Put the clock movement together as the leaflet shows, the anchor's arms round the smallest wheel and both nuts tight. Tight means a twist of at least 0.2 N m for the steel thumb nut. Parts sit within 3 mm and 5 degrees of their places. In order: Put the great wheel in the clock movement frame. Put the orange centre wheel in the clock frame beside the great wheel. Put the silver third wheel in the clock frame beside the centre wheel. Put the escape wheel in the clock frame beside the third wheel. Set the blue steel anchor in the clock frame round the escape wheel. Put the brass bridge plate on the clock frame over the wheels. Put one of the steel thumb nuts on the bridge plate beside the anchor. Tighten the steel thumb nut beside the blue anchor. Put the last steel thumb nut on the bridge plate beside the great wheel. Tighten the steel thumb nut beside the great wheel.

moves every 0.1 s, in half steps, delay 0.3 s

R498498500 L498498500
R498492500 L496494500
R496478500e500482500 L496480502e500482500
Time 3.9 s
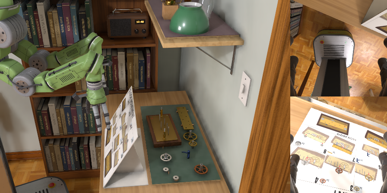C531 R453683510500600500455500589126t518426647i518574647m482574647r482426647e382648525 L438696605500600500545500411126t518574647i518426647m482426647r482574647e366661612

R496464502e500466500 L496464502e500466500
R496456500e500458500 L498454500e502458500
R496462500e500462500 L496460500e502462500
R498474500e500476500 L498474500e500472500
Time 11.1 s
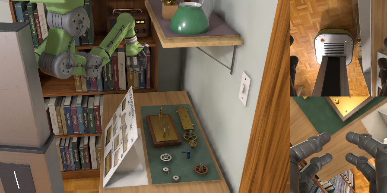C531 R493671609524597503454514412021t518482646i518518647m482518647r482482647e439637546 L401687627500600500599500489126t518574647i518426647m482426647r482574647e356652571

R542556470498492504500
R553566461498490504500
R560568456498488507500
R563568454498486507500
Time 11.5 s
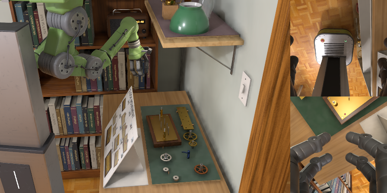C531 R498679605521598502458511410021t518482646i518518647m482518647r482482647e441640544 L401687627500600500599500489126t518574647i518426647m482426647r482574647e356652571

R566564451496486505500
R569560449498484504500
R572556449499484506500
R575552447498484507500
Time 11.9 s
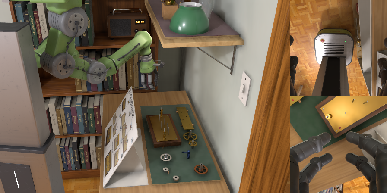C531 R512694596515599501466507406021t518482646i518518647m482518647r482482647e446645544 L401687627500600500599500489126t518574647i518426647m482426647r482574647e356652571

R577548445498484507500
R577544446498484507500
R577542446498482507500
R575542447498484504500
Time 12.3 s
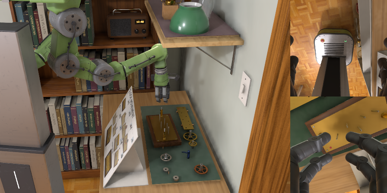C531 R528706585509600501477503403021t518482646i518518647m482518647r482482647e456646545 L401687627500600500599500489126t518574647i518426647m482426647r482574647e356652571

R570544450498484504500
R563546454499486506500
R555550460500488503500
R539554469500492503500
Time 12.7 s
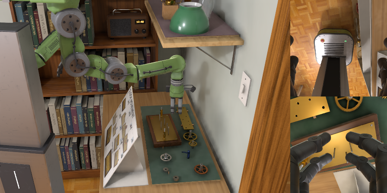C531 R544716574503600500489501401021t518482646i518518647m482518647r482482647e471643546 L401687627500600500599500489126t518574647i518426647m482426647r482574647e356652571

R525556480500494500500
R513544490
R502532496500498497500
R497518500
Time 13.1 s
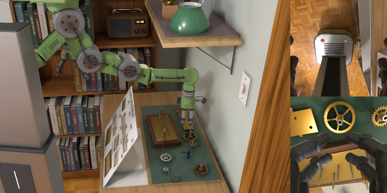C531 R553728568499600500495500400021t518482646i518518647m482518647r482482647e484640546 L401687627500600500599500489126t518574647i518426647m482426647r482574647e356652571

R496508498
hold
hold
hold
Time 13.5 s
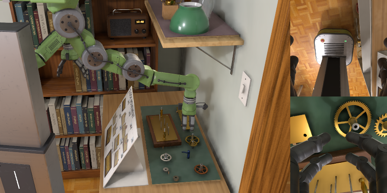C531 R554733568500600500496500400021t518482646i518518647m482518647r482482647e485640546 L401687627500600500599500489126t518574647i518426647m482426647r482574647e356652571

R500496487
R503494475500498500500
R505496468
R505500468500498500500
R504502476
